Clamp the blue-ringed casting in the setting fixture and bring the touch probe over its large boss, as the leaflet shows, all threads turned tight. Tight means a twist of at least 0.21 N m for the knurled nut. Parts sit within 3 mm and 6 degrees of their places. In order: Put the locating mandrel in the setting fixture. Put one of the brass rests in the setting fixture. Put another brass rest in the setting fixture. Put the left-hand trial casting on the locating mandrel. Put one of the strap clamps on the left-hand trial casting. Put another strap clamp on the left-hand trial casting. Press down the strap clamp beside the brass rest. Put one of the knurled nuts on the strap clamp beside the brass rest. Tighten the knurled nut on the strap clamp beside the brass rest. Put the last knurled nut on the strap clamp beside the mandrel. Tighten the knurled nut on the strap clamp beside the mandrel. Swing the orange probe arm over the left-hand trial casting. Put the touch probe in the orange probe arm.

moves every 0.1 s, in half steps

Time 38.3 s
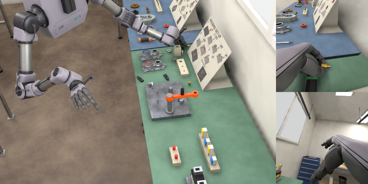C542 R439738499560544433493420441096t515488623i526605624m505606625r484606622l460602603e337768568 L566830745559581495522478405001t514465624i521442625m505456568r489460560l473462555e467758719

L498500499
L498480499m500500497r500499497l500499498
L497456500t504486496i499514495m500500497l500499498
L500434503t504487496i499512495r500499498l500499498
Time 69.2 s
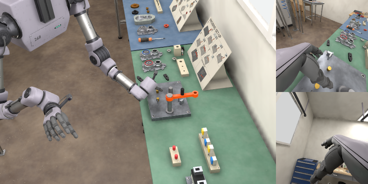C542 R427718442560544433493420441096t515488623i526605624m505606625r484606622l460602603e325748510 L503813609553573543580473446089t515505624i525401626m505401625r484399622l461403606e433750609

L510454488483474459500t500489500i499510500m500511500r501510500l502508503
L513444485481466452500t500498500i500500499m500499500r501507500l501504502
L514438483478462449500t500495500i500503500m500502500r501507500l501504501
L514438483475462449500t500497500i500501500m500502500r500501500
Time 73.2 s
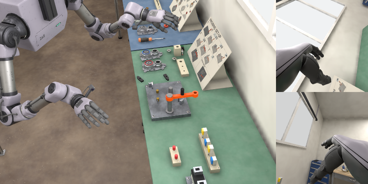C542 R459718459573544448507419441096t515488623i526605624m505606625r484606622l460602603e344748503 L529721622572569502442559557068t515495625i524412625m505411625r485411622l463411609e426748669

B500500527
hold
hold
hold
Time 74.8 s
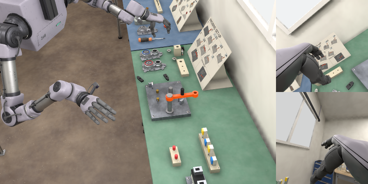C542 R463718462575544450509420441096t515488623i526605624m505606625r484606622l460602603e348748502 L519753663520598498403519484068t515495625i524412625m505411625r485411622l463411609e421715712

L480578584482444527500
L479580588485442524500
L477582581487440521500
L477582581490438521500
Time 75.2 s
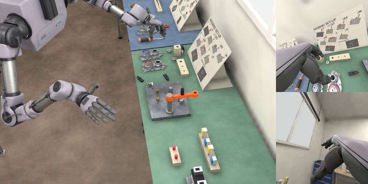C542 R463718462575544450509420441096t515488623i526605624m505606625r484606622l460602603e348748502 L513771681505600492418499442068t515495625i524412625m505411625r485411622l463411609e419714714

L477584581493438518500
L479584582497438513500
L477586581502436510500
L478588577503436508500
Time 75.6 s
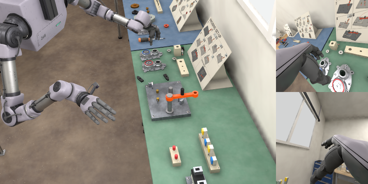C542 R463718462575544450508420441096t515488623i526605624m505606625r484606622l460602603e348748502 L508790699500599490455491411068t515495625i524412625m505411625r485411622l463411609e417726705

L478588574506438505500
L478586574510438504500
L481578565511444502500
L484568555511452502500
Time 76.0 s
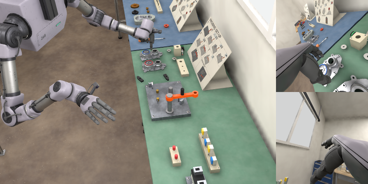C542 R463718462575544450508419441096t515488623i526605624m505606625r484606622l460602603e348748502 L504807715500600496497496400068t515495625i524412625m505411625r485411622l463411609e421737692

L490548539510466501500
L493532523507478501500
L498516509
L502504501503498500500
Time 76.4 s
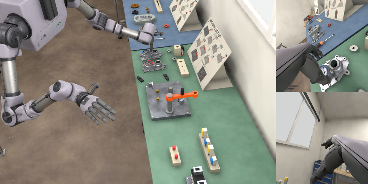C542 R463718462575544450508419441096t515488623i526605624m505606625r484606622l460602603e348748502 L502813720500600499511499401068t515495625i524412625m505411625r485411622l463411609e427740685

hold
hold
hold
hold
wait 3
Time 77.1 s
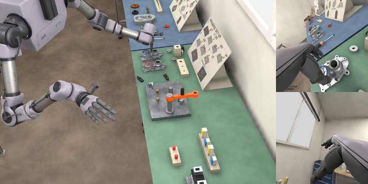C542 R463718462575544450508420441096t515488623i526605624m505606625r484606622l460602603e348748502 L502813720500600500511500401068t515495625i524412625m505411625r485411622l463411609e427740685

L500514503500504500500
L496530507498508499500
L495536506
L496534505500504500500
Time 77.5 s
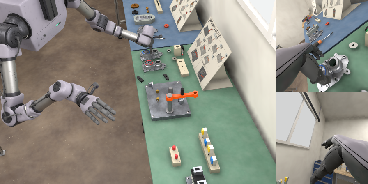C542 R463718462575544450509420441096t515488623i526605624m505606625r484606622l460602603e348748502 L502819721500600499507499400068t515495625i524412625m505411625r485411622l463411609e427741683

L502530501
L500530500
L500526500
L500520500
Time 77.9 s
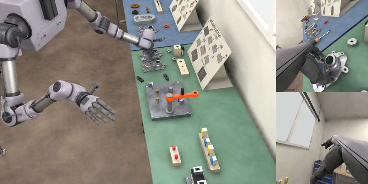C542 R463718462575544450508419441096t515488623i526605624m505606625r484606622l460602603e348748502 L502825721500600499507499400068t515495625i524412625m505411625r485411622l463411609e431742678

L500512500
hold
hold
hold
Lt500497500i500503500m500503500r500503500l501503500
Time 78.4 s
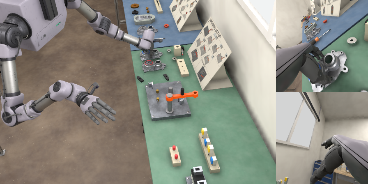C542 R463718462575544450508420441096t515488623i526605624m505606625r484606622l460602603e348748502 L502826721500600500507500400068t515495625i524412625m505411625r485411622l463412609e431742677

Lt500496500i500505500m500505500r500505500l501505500
Lm500505500
Lt500496500i500505500m500505500r500505500l501504500
Lt500496500i500505500m500505500r500505500l501505500
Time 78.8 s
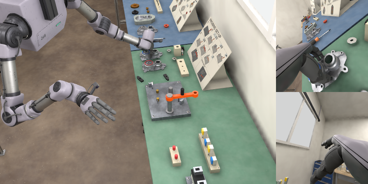C542 R463718462575544450508420441096t515488623i526605624m505606625r484606622l460602603e348748502 L502826721500600500507500400058t515490625i524418625m505417625r486417622l465418609e431742677

Lt500496500i500505500m500505500r500505500l501505500
Lt500496500i500505500m500505500r500505500l501504500
Lt500496500i500505500m500505500r500505500l501505500
Lt500496500i500505500m500505500r500501500l501505500
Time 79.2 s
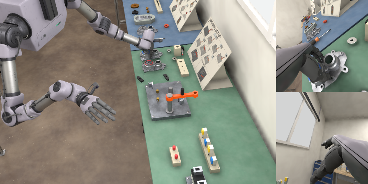C542 R463718462575544450508420441096t515488623i526605624m505606625r484606622l460602603e348748502 L502826721500600500507500400046t515486625i523424625m505424625r486422622l466424609e431742677

Lt500496500i500505500m500505500r500499500l501504500
Lt499496500i500505500m500505500r500499500l501505500
Lt499495500i500505500m500506500l501505500
Lt500495500i500505500m500500499l501505500
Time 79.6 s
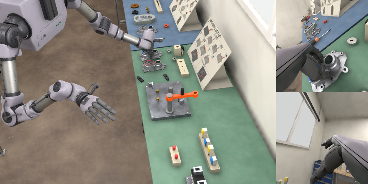C542 R463718462575544450508420441096t515488623i526605624m505606625r484606622l460602603e348748502 L502826721500600500507500400037t515481625i523430625m505428626r486421622l467430609e431742677

Lt500495500i500505500l500502500
Lt500494500i500505500l500499500
Li499505500
Lt500494500i500501500
Lt499497499i500503499
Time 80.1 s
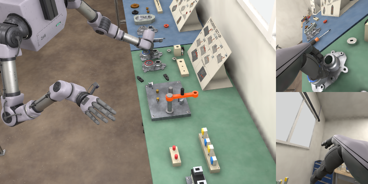C542 R463718462575544450508420441096t515488623i526605624m505606625r484606622l460602603e348748502 L502826721500600500507500400032t516477625i522434626m505427625r486421622l467429609e432742677

Lt500486497i499508498m500502500r500502500l500501500
Lt501475492i499515496m500506499r500503500
Lt502467488i498519494m500508498r500504499l500502500
Lt501473489r500505499
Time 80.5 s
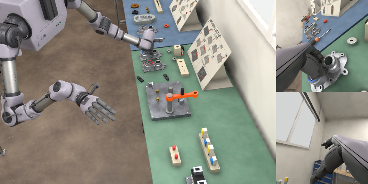C542 R463718462575544450508420441096t515488623i526605624m505606625r484606622l460602603e348748502 L502826721500600500507500400020t517469623i522437625m505430624r487423621l467429610e432742677

Lt501473489i499518493m500507498
Lt501473489i498519493l500503500
Lt501472489
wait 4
L497502500
hold
hold
L497482497
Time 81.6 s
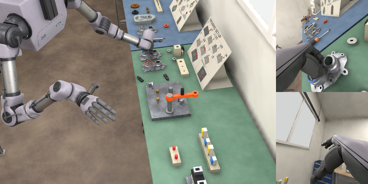C542 R463718462575544450508419441096t515488623i526605624m505606625r484606622l460602603e348748502 L502826721500600499507499400020t517469624i522437625m505431624r487424621l467430610e431742677

L498462493
L507446474
L513436448500496500500
L516436424499494502500
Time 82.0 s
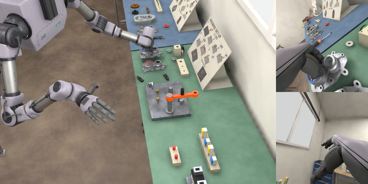C542 R463718462575544450508420441096t515488623i526605624m505606625r484606622l460602603e348748502 L503814713500600500509500400020t517469624i522438625m505431624r487424621l467430610e426742682

L519440408500494503500
L520450404500492503500
L521456399500492500500
L519466408500492500500
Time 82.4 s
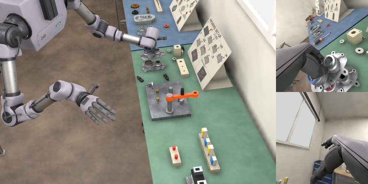C542 R463718462575544450508419441096t515488623i526605624m505606625r484606622l460602603e348748502 L506805693499600500514500401020t517469624i522438625m505431624r487424621l467430610e428745673

L516476421500492500500
L512484444
L508488467500498500500
L503492484
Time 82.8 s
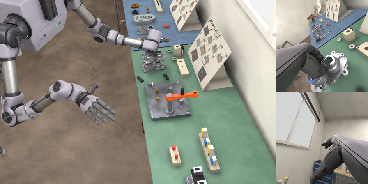C542 R463718462575544450508419441096t515488623i526605624m505606625r484606622l460602603e348748502 L508802682499600501517501402020t517469624i522438625m505431624r487424621l467430610e431747663

hold
hold
L502498501
B500500499
B500500489
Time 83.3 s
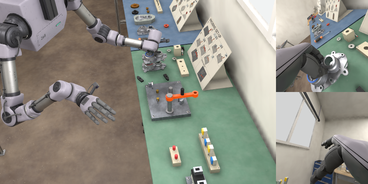C542 R463718461574544450508420441096t515488623i526605624m505606625r484606622l460602603e348748502 L508802681499600501517501401020t517469624i522438625m505431624r487424621l467430610e431748663

B500500473
B500500456
B500500445
B500500440
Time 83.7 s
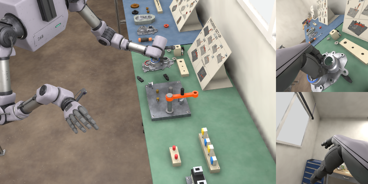C542 R443718449567544440500420441096t515488623i526605624m505606625r484606622l460602603e337748505 L519802660499600501503501400020t517469624i522438625m505431624r487424621l467430610e439748655

B500500444
B501500455
B501500471
hold
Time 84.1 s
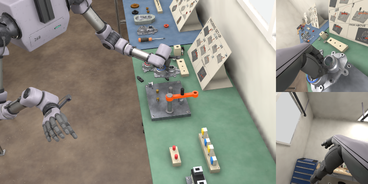C542 R426717441560544433493419441096t515488623i526605624m505606625r484606622l460602603e325748510 L526802641499600501491501400020t517469624i522438625m505431624r487424621l467430610e447748644

hold
hold
hold
hold
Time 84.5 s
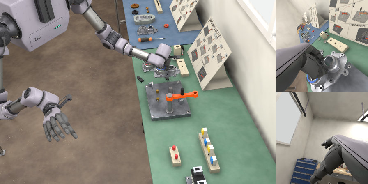C542 R426718441560544433493419441096t515488623i526605624m505606625r484606622l460602603e325748510 L526802642499600501492501400020t517469624i522438625m505431624r487424621l467430610e447748644

Lt500472488
hold
hold
L497496479
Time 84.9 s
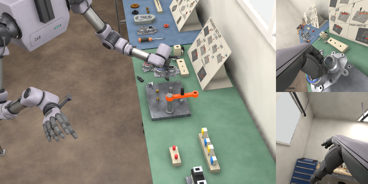C542 R426718441560544433493420441096t515488623i526605624m505606625r484606622l460602603e325748510 L526802642499600501492501400020t517469624i522438625m505431624r487424621l467430610e447748644

L494494455500498500500
L490492426498496499500
L489490409498496499500
L488488397500496500500
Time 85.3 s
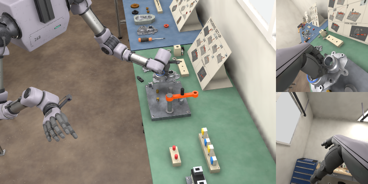C542 R426718441559544433493419441096t515488623i526605624m505606625r484606622l460602603e325748510 L523800626500600500494500400020t517469624i522438625m505431624r487424621l467430610e446749633

L488490394500494500500
L488494410
L491500437499498502500
L495508469499498502500
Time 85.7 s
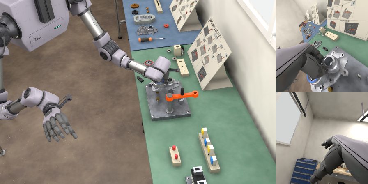C542 R426718441559544433493419441096t515488623i526605624m505606625r484606622l460602603e325748510 L521800608499600500497500400020t517469624i522438625m505431624r487424621l467430610e446747617

L501512490
L502508501
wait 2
L500498500
hold
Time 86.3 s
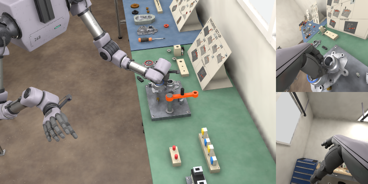C542 R426718441560544433493420441096t515488623i526605624m505606625r484606622l460602603e325748510 L521802608500600500497500400020t517469624i522438625m505431624r487424621l467430610e446747615

L502500501498498499500
L503504503498496499500
L503506505498494499500
L505504504498494499500
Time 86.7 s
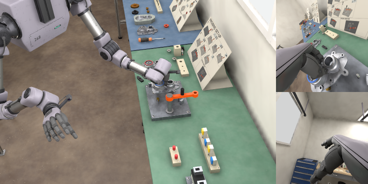C542 R426718441560544433493420441096t515488623i526605624m505606625r484606622l460602603e325748510 L521803609501600499500499400020t517469624i522438625m505431624r487424621l467430610e447747616

L505504504
L503504503499496502500
L502504501
L503504500500498500500r500503500l499503499
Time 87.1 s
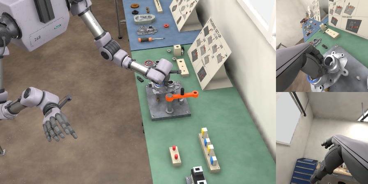C542 R426718441560544433493419441096t515488623i526605624m505606625r484606622l460602603e325748510 L522805609500600498503498400020t517469624i522438625m505431624r487424621l467430610e448746616

L501504498
L500504500l499503500
L500506500r500504500l499502500
L502508501
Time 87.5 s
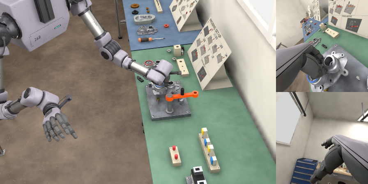C542 R426718441560544433493420441096t515488623i526605624m505606625r484606622l460602603e325748510 L522806609500600499503498400020t517469624i522438625m505431624r487424622l467430609e448746615

L501508498l499503500
L501508498m500505499l499503500
L500508500l499503500
L502508501l499503500
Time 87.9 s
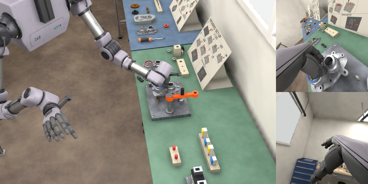C542 R426718441560544433493419441096t515488623i526605624m505606625r484606622l460602603e325748510 L522809609500600498503498400020t517469624i522438625m505431625r487424622l467430609e448746615

L502508501r500505499l499503500
L500508500l499503500
L500508500l499503500
L500508500r500504499l499503500
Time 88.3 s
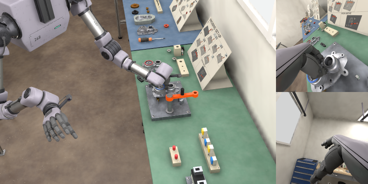C542 R426718441560544433493420441096t515488623i526605624m505606625r484606622l460602603e325748510 L522811609500600498503498400020t517469624i522438625m505431625r487424622l467430609e449745614

L500508500l499503500
L502508501l499503500
L502508501l499503500
L503508500l499503500
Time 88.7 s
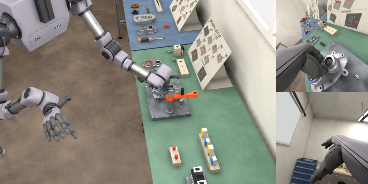C542 R426718441560544433493419441096t515488623i526605624m505606625r484606622l460602603e325748510 L522814609500600498503498400020t517469624i522438625m505431625r487424622l467430610e449745614

L501508498l499503499
L500506500l499503499
L500504500t501472488l499503500
Ll499502500
L500498500l499502500
Ll499503500
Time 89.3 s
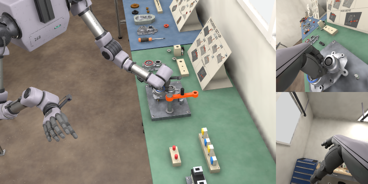C542 R426718441560544433493420441096t515488623i526605624m505606625r484606622l460602603e325748510 L522815609500600498503498400020t517469624i522438625m505431625r487424622l467430609e449745613

Ll499502500
Ll499502500
Ll499503500
Ll499503500
Lt501473489i499517494l499502500
L500500500t500487496i499508497m500502499r500502500l499501500
Lt500501500i500500499m500499500r500499500l500499500
Li500499500
Lm500499500r500499500l500499500
Lt500501500i500499500m500499500r500499500l500499500
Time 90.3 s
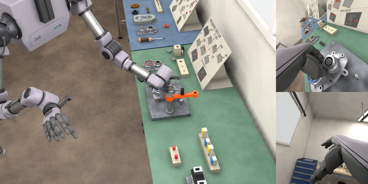C542 R426718441560544433493419441096t515488623i526605624m505606625r484606622l460602603e325748510 L522815609500600498503498400024t517472624i522435626m505430625r486422622l467428609e449745613

Lt500501500i500499500m500498500r500498500l500498500
Lt500506500i501494500m500494500r500495500l499495500
Lt499511500i501488500m500491501r499492500l498492500
Lt499516500i501486500m500489501r499490500l498491500
Lt499514500i501488500m500488500r499489500l498490500
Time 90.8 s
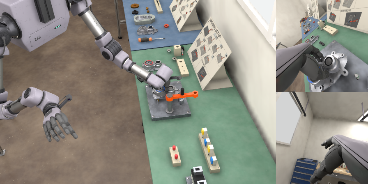C542 R426718441560544433493420441096t515488623i526605624m505606625r484606622l460602603e325748510 L522815609500600498503498400044t516482624i523424626m505421625r486414622l465420609e449745613

Lt499511500i501490500m500488500r499489500l498492500
Lt500508500i501491500m500489500r499490500l499493499
Lt500505500m500494500r499494500
Lm500499500r500499500
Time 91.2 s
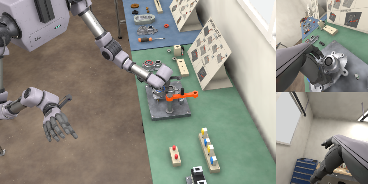C542 R426718441560544433493420441096t515488623i526605624m505606625r484606622l460602603e325748510 L522815609500600498503498400068t515494624i524413626m505408625r485402622l463411609e449745613

Lm500502500l500500501
Lr500503500l500502501
L500488500m500503500l500501501
L500470500r500503500
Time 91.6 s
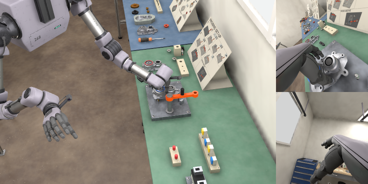C542 R426718441560544433493420441096t515488623i526605624m505606625r484606622l460602603e325748510 L522814609500600498503498400069t515495624i524412626m505410625r485404622l463412609e449745613

L492456501r500503500
L479450500r500503500
L470458501500500500500r500503500
L473470500r500503500
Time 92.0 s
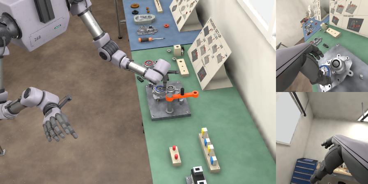C542 R426718441560544433493420441096t515488623i526605624m505606625r484606622l460602603e325748510 L518804609501600498503498400068t515495624i524412626m505411625r485408622l464413610e444748617

L482484500r500503500
Lr500503500
hold
hold
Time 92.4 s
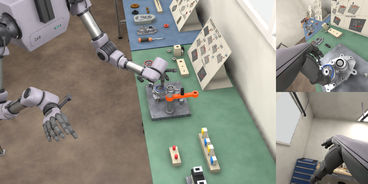C542 R426718441560544433493419441096t515488623i526605624m505606625r484606622l460602603e325748510 L516802609501600498503498400068t515495624i524412626m505411625r485411622l463413610e442749618

L500500500
Lt500501500i500498500
Lt500505501i501494501m500497500r501508499l500501500
Lt500511500i501489500m500491500r503532487l504520501
Lt500514499i501490500m500485500r503547463l509544486
Lt500512498i501490498m500486499r502537450l509546462
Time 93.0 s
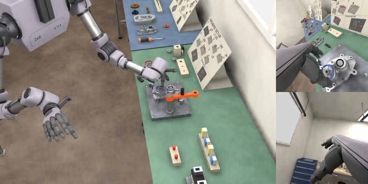C542 R426718441560544433493420441096t515488623i526605624m505606625r484606622l460602603e325748510 L516802609501600498503498400092t515507624i525400626m505400626r489453597l471448605e442749618

Li501493499m500491500r501516460l505526453
Lm500496500l501506467
Lr500500493l499498485
Ll500499494
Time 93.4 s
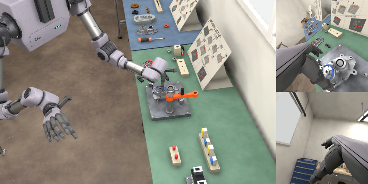C542 R426718441560544433493420441096t515488623i526605624m505606625r484606622l460602603e325748510 L516802609501600498503498400096t515512623i526394624m505394625r489460567l473462562e442749618

L500500506500502500500t500492502i499506501m500502500
L503502521498514499500t500489502i499509501m500506500
L506506542496526499500t500487501i499511501m500509500
L509510566496540499500t500488500i499510500m500510500
